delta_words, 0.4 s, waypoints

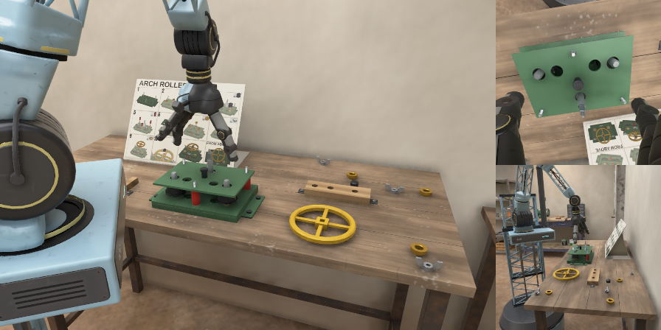R -122 341 904, -1 100 9, -86 -6 50, 152, tips 0 -92 176, 30 122 159, 0 90 178, -30 121 160. Base. Camera 510, 0 40 92, 100 1 0

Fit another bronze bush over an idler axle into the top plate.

R right 59 up 7 away 19 ccw 1 close 25t500515500i500502498m500482500r500503497 B500500500
